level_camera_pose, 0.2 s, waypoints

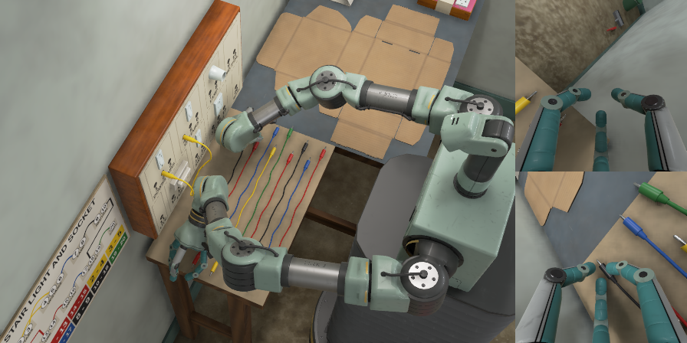R -27 1640 1082, 16 76 62, -19 65 -74, 19, tips 0 -18 146, 15 8 146, -15 9 146. L -204 1609 611, -37 68 -63, -34 -73 -59, 36, tips 0 26 147, 22 -13 147, -22 -13 146. Base. Camera 1660, 0 87 49, 100 0 0
R493910520516576562481565426019t500500500i500500500m500500500 L449902403463568437466427441036t500500500i500500500m500500500 B500500500

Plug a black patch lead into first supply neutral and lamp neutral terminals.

R492911521518570569482571432022t500499500i501501500m499501500
